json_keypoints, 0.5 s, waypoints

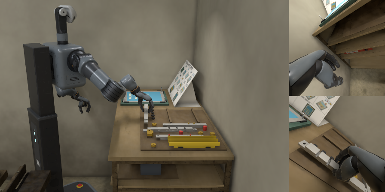R 436 -310 941, 0 -1 -100, 80 -60 1, 18, tips 17 36 122, 26 71 124, 6 71 124, -15 71 121. L 291 261 788, 1 0 -100, -100 0 -1, 30, tips 17 -24 124, 26 -70 125, 6 -70 125, -13 -41 66. Base. Camera -622 -1659 1597, 58 75 -31, 79 -61 1
{"right": {"points": [435.6, -309.6, 1061.4, 420.7, -298.7, 941.3, 451.3, -321.6, 941.5], "thumb": [16.8, 36.2, 122.0], "index": [25.7, 71.0, 124.2], "middle": [5.6, 70.7, 123.9], "ring": [-14.7, 70.8, 120.9]}, "left": {"points": [290.2, 261.1, 907.6, 266.0, 261.0, 787.5, 315.8, 261.0, 787.8], "thumb": [16.5, -23.7, 123.8], "index": [25.6, -70.1, 124.9], "middle": [5.6, -69.9, 124.9], "ring": [-13.1, -40.6, 66.5]}, "base": [0.0, 0.0, 0.000]}

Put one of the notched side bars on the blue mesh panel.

{"right": {"points": [436.0, -310.2, 1061.7, 426.8, -302.8, 941.7, 445.4, -316.9, 941.7], "thumb": [19.8, 59.6, 111.6], "index": [24.8, 57.6, 120.3], "middle": [5.6, 62.4, 121.3], "ring": [-14.8, 66.8, 120.1]}, "left": {"points": [290.5, 261.1, 907.6, 265.8, 261.2, 787.5, 315.8, 260.8, 787.6], "thumb": [16.6, -23.5, 123.8], "index": [25.4, -69.2, 124.8], "middle": [5.6, -69.8, 124.4], "ring": [-13.4, -40.7, 66.0]}, "base": [0.0, 0.0, 0.019]}
